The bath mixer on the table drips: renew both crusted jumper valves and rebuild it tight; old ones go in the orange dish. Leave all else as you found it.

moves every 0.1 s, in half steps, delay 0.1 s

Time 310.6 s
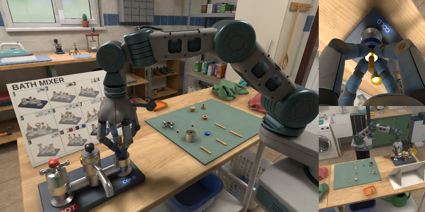C524 R474586371500600500416500446021t500480657i519500657m500519657r480500658e545511375

R500500500500596500500r497500499
R501500502500612500500
R501500502500616500500i502500500m500502500r498500500
R500500500500616500500t500499500i502500500m500502500
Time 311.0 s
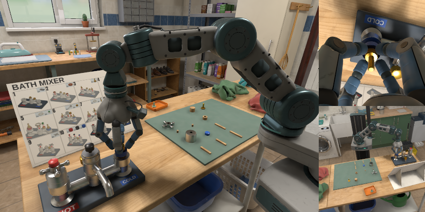C524 R473586371500600500401500511027t500476657i523500657m500522657r477500657e545510374

R500500500500616500500i502500500
R500500500500616500500m500502500e500500500
R501500502500614500500
R501500502500600500500
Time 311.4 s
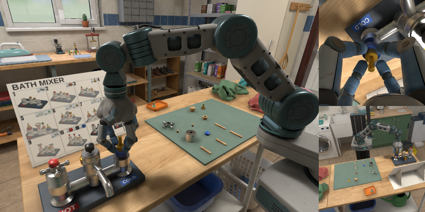C524 R473586371500600500433500574030t500476657i524500657m500524657r476500657e545509374

R502500499500580500500
R500498500498548501500
hold
R501500502
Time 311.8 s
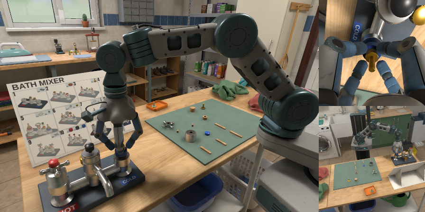C524 R474586371500600500484500599031t500476657i525500657m500525657r476500657e545508374

hold
hold
R500500500500524500500
R500500500500552500500
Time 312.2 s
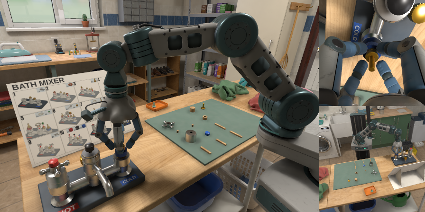C524 R474586371500600500487500599031t500476657i525500657m500525657r476500657e545508374

R500500500502582499500
R500502500502604499500
R500502500500618500500
R500502500500618500500
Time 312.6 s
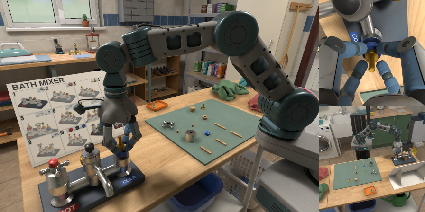C524 R474587371500600500548500588031t500476657i525500657m500525657r476500657e544507373

R500500500501604502500
R500502500501584502500
R502500499500550500500
hold
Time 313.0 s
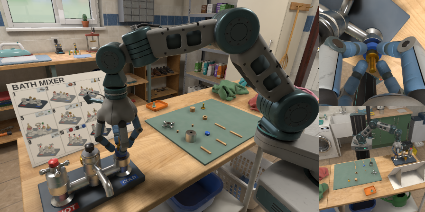C524 R474587371500600500593500536031t500476657i525500657m500525657r476500657e544505371

hold
hold
R500500500500498500500t500504500i496500500m500496500r505500500
R500500500500496500500
R500500500500492500500i496500500r505500500
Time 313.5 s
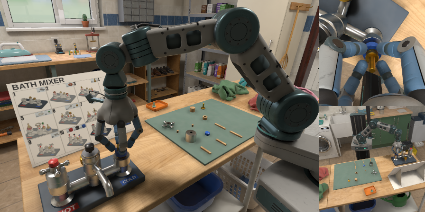C524 R474587371500600500594500535028t500477657i523500657m500524657r477500657e544506371

R500498500500488500500t500504500i495500500m500496500r505500500
R500498500500478500500t500504500m500496500r505500500
R500500500500464500500i501500500r500500499e504508507
R501500502500430500500t500503498i493500496m500493497r508500496
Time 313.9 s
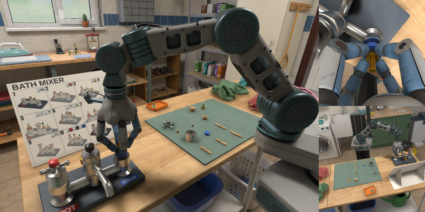C524 R473587371500600500588500547021t500481657i520500658m500521658r481500658e544506372

R501500502500398500500t500511493i479500488m500480489r521500488
R500500500500382500500t500520488i468500480m500469480r533500479
R500498500500378500500t500521487i466500478m500467478r535500477
R500498500498378501500t500520488r534500477
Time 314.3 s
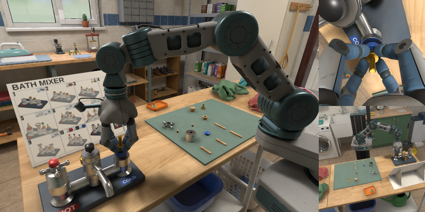C524 R474587371500600501546500589018t500482656i519500657m500519657r482500657e544507373

R500498500498378501500
R500498500500378500500i468500479
R498498501500380500500
R500498500500380500500
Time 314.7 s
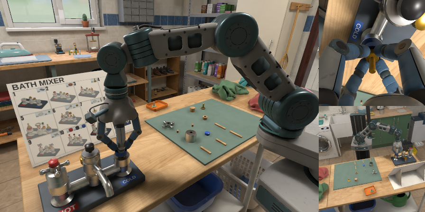C524 R474587371500600500452500588017t500483656i518500656m500519657r482500657e545508374

R500498500500378500500e501512507
R500498500500378500500
R500500500500378500500
R500500500500378500500
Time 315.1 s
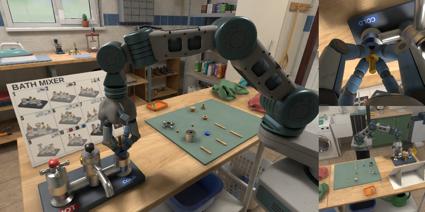C524 R474587371500600500405500530017t500483656i518500656m500519657r482500657e545510375

R500500500500380500500
R500500500500380500500
R502498499500378500500
R502498499500378500500e500512503
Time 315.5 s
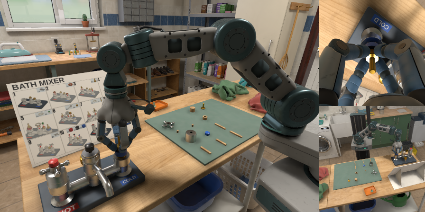C524 R474587371500600500421500438017t500483656i518500656m500519657r482500657e545511375

R500498500500380500500
R500500500500380500500
R500500500500378500500
R500500500500378500500
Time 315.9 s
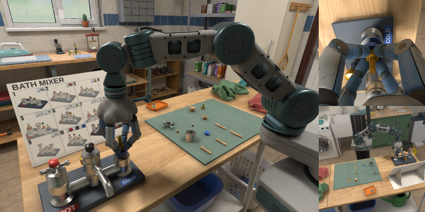C524 R474587371500600500486500401017t500483656i518500656m500519657r482500657e545513376

R500498500500378500500
R502498499501380502500
R502498499501382502500
R501498502500396500500
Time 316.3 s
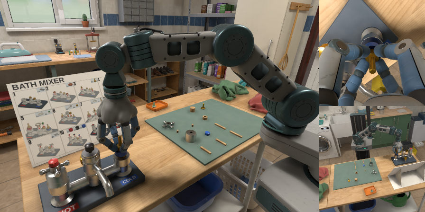C524 R473587371500600500567500425017t500483656i518500656m500519657r482500657e545514376

R500498500500416500500
R500498500500452500500
R500494500500482500500
R500494500
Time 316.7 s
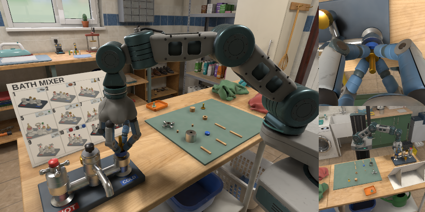C524 R474587371500600500597500476017t500483656i518500656m500519657r482500657e545514376

R500494500
hold
hold
Rt500519489m500467477
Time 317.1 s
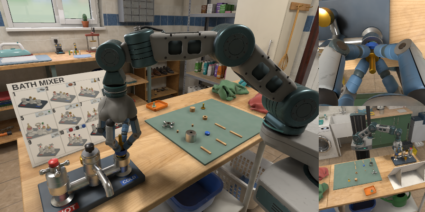C524 R473586371500600500597500477017t500483656i518500656m500519657r482500657e545514376

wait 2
R502482499
R501464502e504498502
R503448503500502500500
R508448512500506500500
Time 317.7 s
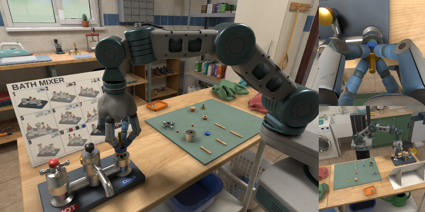C524 R474581371500600500597500476017t500483656i518500656m500519657r482500657e546513376

R523458533500516500500
R542476561500528500500
R559492589500540500500
R568504603500548500500
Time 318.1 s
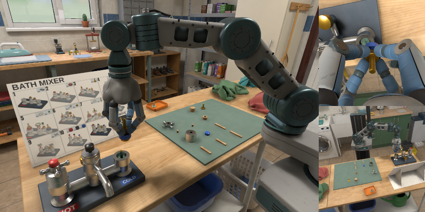C524 R478574377500600500594500466017t500483656i518500656m500519657r482500657e550509379

R574510608500552500500
R576510609500552500500
R576510609499552498500
R574510610499552498500
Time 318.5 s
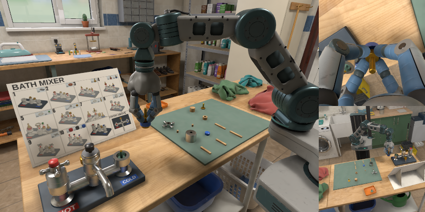C524 R495576402500600500573501431017t500483656i518500656m500519657r482500657e567503393

R574510610500552500500
R574510610500552500500
R573510609502552499500e547502542
R573510609502552499500
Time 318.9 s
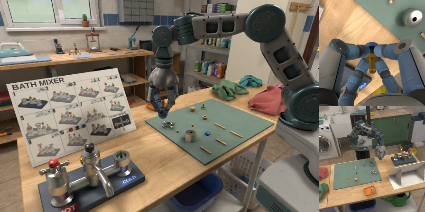C524 R510578425500600500542500409017t500483656i518500656m500519657r482500657e578502402

R576510609500552500500
R574512608500550500500
R568524603500548500500
R560540591500544500500
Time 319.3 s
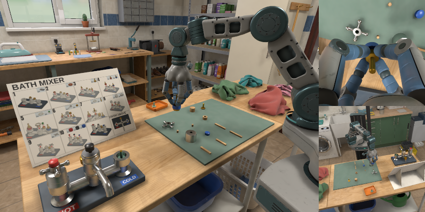C524 R523581445500600500511500401017t500483656i518500656m500519657r482500657e585503409

R543562566502530499500
R527582537502518499500
R510584515t500518490m499467477
R503574503
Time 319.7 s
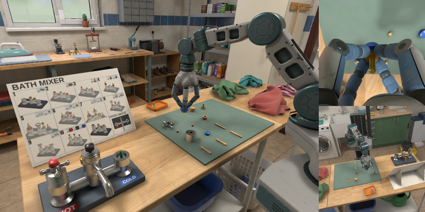C524 R533595459501600500486500401017t500483656i518500656m500519657r482500657e586508417

R499556498
R499536498
R500518500
hold
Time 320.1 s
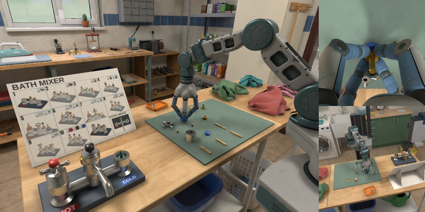C524 R533605460501600500487500401017t500482656i518500656m500519657r482500657e584510419

hold
hold
R500500500500502500500t500509495i483500491m500482490r519500490
R500500500500504500500t500499500i501500500m500500501r501500500
R500498500500504500500t500498500i502500500m500502500r498500500
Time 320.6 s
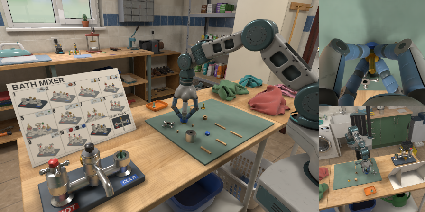C524 R533606460501600500485500401019t500481656i519500657m500519657r482500657e584511419

R500494500t500496500i504500500m500504500r496500500
R500480500t500494500i506500500m500506499r492500499
R497460497t500492501i507500500m500506500r492500500
R493432485500498500500t500495501i505500500r494500500
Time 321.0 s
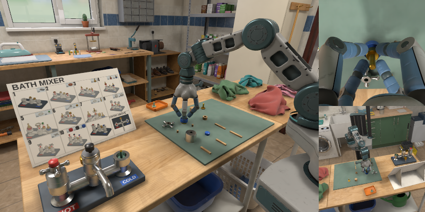C524 R533603460501600500484500401028t500477656i524500657m500524657r476500657e585510418

R481416472r498500500
R463422445500496500500
R448440421e486484462
R434460401
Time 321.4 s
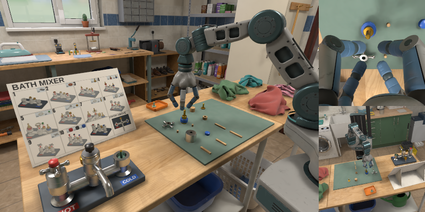C524 R528588451500600501486501401035t500473657i528500657m500527657r473500657e586504413

R429472393
R423478387
R423478387
R425476388
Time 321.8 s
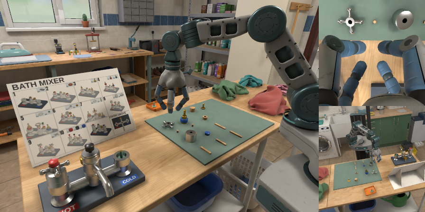C524 R511581426500600501486501401035t500473657i528500657m500527657r473500657e577502401

R426478390
R425478388498502501500
R425478388
R426478390
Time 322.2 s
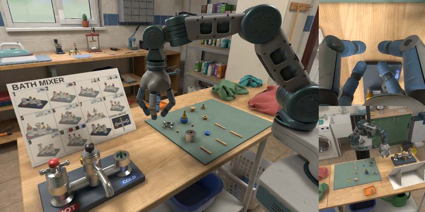C524 R495577403500600500485500401035t500473657i528500657m500527657r473500657e566503392

R426478390
R429480393
R431482398
R441494413e440530454
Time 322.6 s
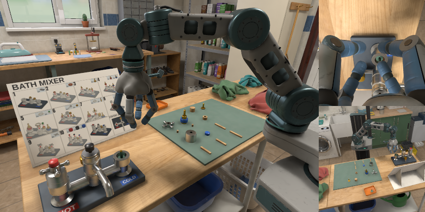C524 R482573383500600500486500401035t500473657i528500657m500527657r473500657e556505383

R454508431500500500500
R473534460
R489556481
R498572494
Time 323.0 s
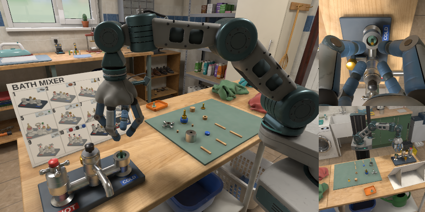C524 R474578371501600500485500401035t500473657i528500657m500527657r473500657e545511375

R500574500
R500562500
R500544500
R501522502
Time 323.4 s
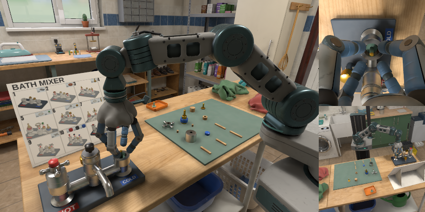C524 R474590371501600500485500401035t500473657i528500657m500527657r473500657e544514376

hold
hold
hold
R500500500t500504500i496500500m500495500r504500500
hold
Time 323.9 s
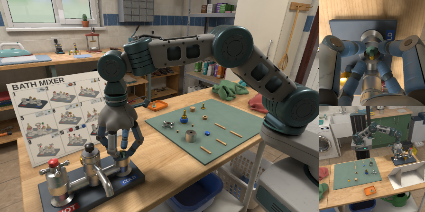C524 R474592371500600500485500401034t500473657i527500657m500527657r473500657e544515376

Rr504500500
Rt500504500i496500500m500495500r504500500
Rt500504500m500495500r504500500
Ri496500500r504500500
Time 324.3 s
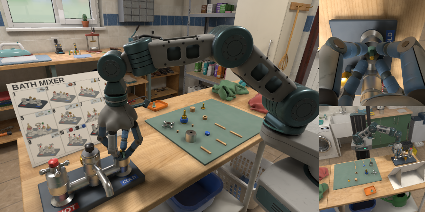C524 R474592371500600500485500401023t500479657i522500657m500521657r478500657e544515376

Rt500504500i496500500m500495500r504500500
Rt500504500m500495500r504500500
Rt500504500i496500500m500495500r504500500
Rt500504500i496500500m500495500r505500500
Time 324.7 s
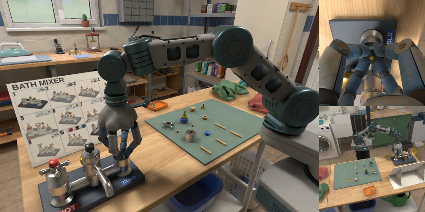C524 R474592371500600500485500401013t500483657i519500657m500515657r483500657e544515376

Rt500504500m500495500r505500500
Rt500504500i496500500m500495500r505500500
Rt500504500i496500500m500495500r505500500
Rt500499500m500499500r505500500
Ri496500500m500500499r506500500
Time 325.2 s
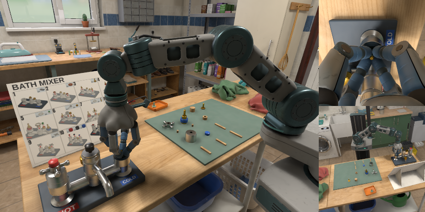C524 R474592371500600500485500401005t500487658i514500657m500511659r488500658e544515376

Ri496500500r501500499
Rt500502499i498500499m500495498r504500498
Rt500507497i492500495m500488495r510500494
Rt500509496i489500493m500485493r514500492
Rm500487493
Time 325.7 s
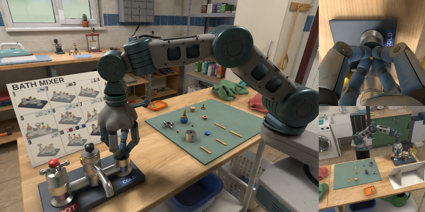C524 R474592371500600500485500401004t500487657i512500657m500510658r490500658e544515376

hold
Rr512500494
hold
hold
R500482500
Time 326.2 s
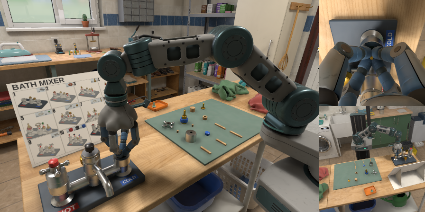C524 R474592371500600500485500401003t500487657i512500657m500509657r490500658e544515376

R500462500
R500444500
R501438502
R505438506500502500500
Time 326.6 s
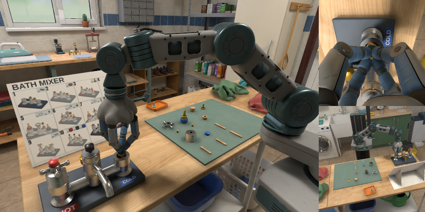C524 R474586371500600500486500401003t500487657i512500657m500509657r490500658e545513376

R513444512500504500500t500508496m500487493r513500493
R535462538500512500500t500507496m501488493r512500493
R559482565500518500500
R579498588499524498500
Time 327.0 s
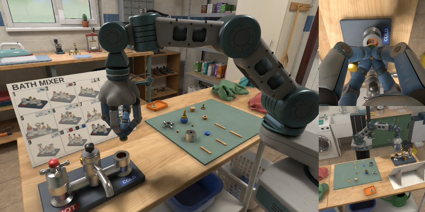C524 R478574376500600500480500402003t500487657i512500657m500509657r490500658e553506380

R588506596499526498500t500507497
R592512600499528498500t500508496i489499494m501486492r513499493
R593512602500528500500t500509496i487499493m501485491r515499492e583480550
R593512602502530499500t500511495i485499492m501483490r516499490e578486544
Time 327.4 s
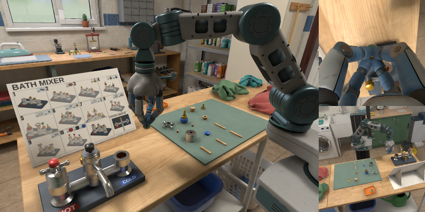C524 R496576396500600500462500408003t500487657i512500657m500509657r490500657e570500390

R593512602502530499500t500509496i488499494m501485492r514499492
R592512600499528498500t500507496i490499495m501488493r511499493
R593510602499528498500i490499495m501488493r511499494
R593512602500530500500i490499495m501488493r511499494
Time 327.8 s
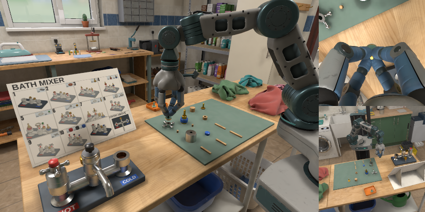C524 R516579417500600500443500418003t500488657i512500657m500509657r490500657e585498398

R589512603500530500500i490499495m501488493r511499494
R577514611503532500500i490499495m501488493r511499494
R563514620505536503500i490499495m501488493r511499494
R537516626508542506500t500508496i489499494m501487492r512499493
